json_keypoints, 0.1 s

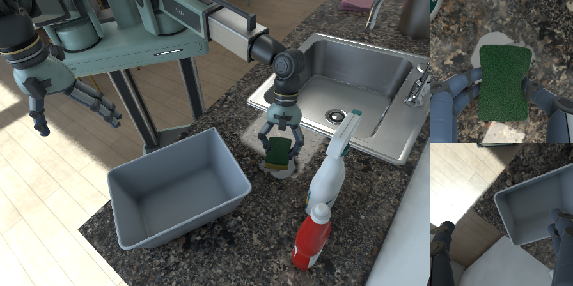R 644 16 295, 0 0 -100, 0 100 0, 126, tips 0 -75 146, 12 74 147, -12 74 147. L 589 448 25, 32 -13 -94, -38 -92 0, 43, tips 0 31 145, 12 -29 146, -12 -29 146. Camera 1052 296 639, -66 -4 -75, 10 99 -13
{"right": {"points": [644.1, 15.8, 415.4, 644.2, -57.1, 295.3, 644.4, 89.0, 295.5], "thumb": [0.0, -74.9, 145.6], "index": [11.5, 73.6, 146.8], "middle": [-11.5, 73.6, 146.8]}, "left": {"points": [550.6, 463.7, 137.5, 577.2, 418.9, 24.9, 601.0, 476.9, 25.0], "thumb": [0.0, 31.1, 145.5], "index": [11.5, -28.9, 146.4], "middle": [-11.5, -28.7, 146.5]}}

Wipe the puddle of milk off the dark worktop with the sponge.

{"right": {"points": [644.2, 16.0, 415.3, 644.3, -56.9, 295.2, 644.4, 89.2, 295.4]}, "left": {"points": [569.8, 486.8, 137.1, 598.7, 448.3, 24.4, 617.6, 494.4, 24.5], "thumb": [0.0, 27.5, 145.5], "index": [11.5, -26.1, 146.0], "middle": [-11.5, -26.0, 146.1]}}
